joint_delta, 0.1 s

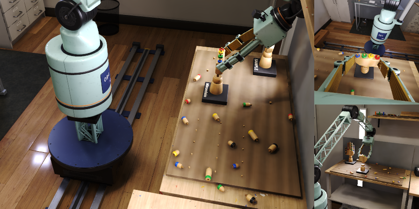R joints 12 46 77 -8 100 -10, 698 -190 193, -68 0 -73, 0 100 0, 92. Torso joints 12. Base. Camera 690 -1370 917, -16 75 -64, 98 21 0

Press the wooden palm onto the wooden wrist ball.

R499509494501514505490 B500500500
